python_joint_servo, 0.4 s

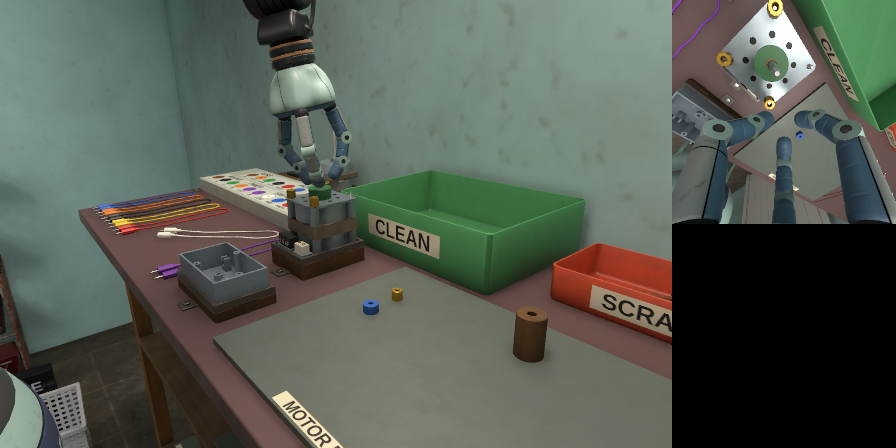R joints -20 20 106 -16 44 100, 461 125 158, 12 -12 -99, 34 -93 16, 27, tips 0 -21 147, 19 11 147, -18 11 146. Torso joints 288. Base. Camera 93 -427 300, 55 77 -31, 80 -59 -5
arm.servo_j([-0.343, 0.345, 1.858, -0.283, 0.773, 1.751])
arm.gripper.move(0.027)
arm.move_thumb(0.000, -0.021, 0.147)
arm.move_index(0.019, 0.011, 0.147)
arm.move_middle(-0.018, 0.011, 0.146)
torso.move(0.288)
base.move(0.000, 0.000, 0.000)

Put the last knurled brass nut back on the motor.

arm.servo_j([-0.132, 0.353, 1.863, -0.116, 0.762, 0.584])
arm.move_middle(-0.019, 0.011, 0.147)
